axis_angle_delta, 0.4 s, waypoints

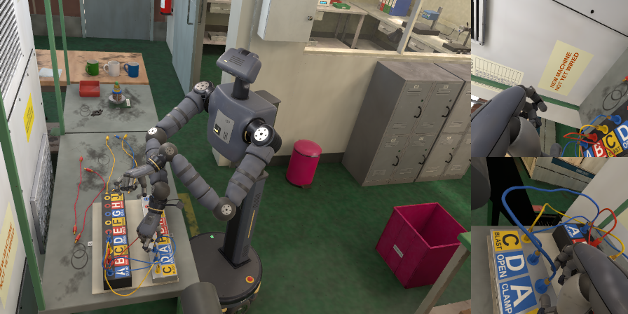R 563 213 51, -8 15 -98, 89 45 0, 24, tips 15 21 111, 16 75 112, 6 44 71, -10 41 63, -22 40 57. L 622 117 256, 44 40 -80, -89 32 -32, 36, tips 16 -12 111, 15 -82 112, 6 -43 74, -10 -40 66, -22 -39 59. Base. Camera 1097 1164 1237, -57 -61 -55, -79 60 14

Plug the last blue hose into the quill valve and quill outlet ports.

right position: 0.9 -1.6 4.1; rotation: 0.51 -0.62 0.60 0.7; gripper: 3.5; thumb: -0.1 -0.8 0.1; index: 0.0 0.8 0.0; middle: 0.0 -0.1 0.2; ring: 0.0 0.0 0.2; little: 0.1 -0.1 0.3
left position: 0.0 0.0 0.0; gripper: 3.6; thumb: -0.1 0.1 0.1; index: 0.0 0.0 0.0; middle: 0.0 0.0 0.0; ring: 0.0 0.0 0.0; little: 0.0 0.0 0.0
